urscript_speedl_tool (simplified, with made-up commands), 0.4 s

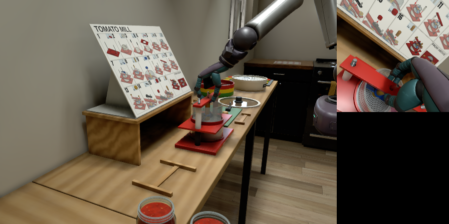R 144 230 951, 0 100 -1, -89 1 46, 25, tips 15 27 124, 24 67 125, 6 67 125, -10 42 56, -22 42 51. Base. Camera 395, 0 29 96, 100 0 0

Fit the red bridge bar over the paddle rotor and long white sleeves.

speedl(in_tool([0.000, 0.000, 0.000, 0.00, 0.00, 0.00]), a=5)
rq_move(154)
set_thumb([-0.003, -0.064, 0.012])
set_index([0.003, 0.039, 0.004])
set_middle([0.001, 0.037, 0.006])
set_ring([0.001, -0.004, 0.003])
set_little([0.000, 0.000, 0.000])
set_base([0.000, 0.000, 0.000])
